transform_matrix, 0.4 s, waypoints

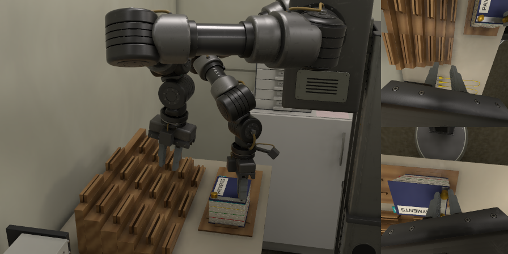R 230 57 116, 0 0 -100, -32 95 0, 19. L 408 195 259, 13 -8 -99, -98 15 -14, 28. Base. Camera 101 1290 830, 21 -90 -38, -98 -22 0
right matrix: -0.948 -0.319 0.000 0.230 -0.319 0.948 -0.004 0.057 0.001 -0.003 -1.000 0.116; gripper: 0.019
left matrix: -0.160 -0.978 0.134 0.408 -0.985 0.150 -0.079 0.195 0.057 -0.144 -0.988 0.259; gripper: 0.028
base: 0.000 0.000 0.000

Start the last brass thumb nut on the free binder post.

right matrix: -0.951 -0.311 0.001 0.231 -0.311 0.951 0.000 0.057 -0.001 -0.001 -1.000 0.111; gripper: 0.000
left matrix: -0.160 -0.978 0.134 0.408 -0.985 0.150 -0.080 0.195 0.058 -0.144 -0.988 0.259
